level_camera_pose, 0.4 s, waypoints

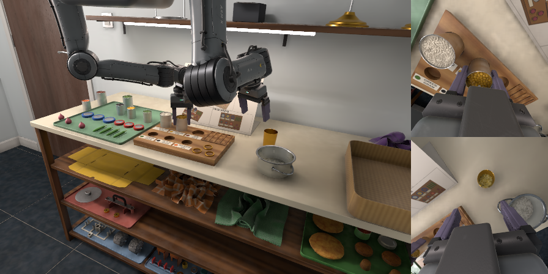R 201 330 910, 25 94 23, 66 0 -75, 94. L -91 426 1037, 0 100 0, 99 0 13, 51. Base. Camera 1289, 1 43 90, 100 -3 0
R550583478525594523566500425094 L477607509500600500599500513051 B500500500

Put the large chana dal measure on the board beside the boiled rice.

R550583477 L477607509500600500599500513063
